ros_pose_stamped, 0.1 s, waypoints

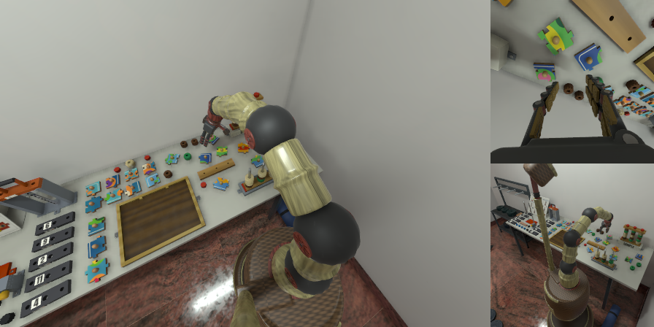R 712 292 131, 22 33 -92, -82 57 1, 60. Base. Head -9 56. Camera 48 182 830, 55 -9 -83, -16 -99 0
pose: {position: {x: 0.7117, y: 0.2923, z: 0.1312}, orientation: {x: -0.455, y: 0.867, z: 0.098, w: 0.181}}
gripper: {position: 0.0605}
base: {forward: 0.0000, left: 0.0000, turn_left: 0.000}
head: {pan: -0.159, tilt: 0.977}

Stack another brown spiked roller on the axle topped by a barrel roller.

pose: {position: {x: 0.7623, y: 0.3551, z: 0.1112}, orientation: {x: -0.512, y: 0.833, z: 0.111, w: 0.179}}
base: {forward: 0.0005, left: -0.0007, turn_left: 0.000}
head: {pan: -0.163, tilt: 0.976}
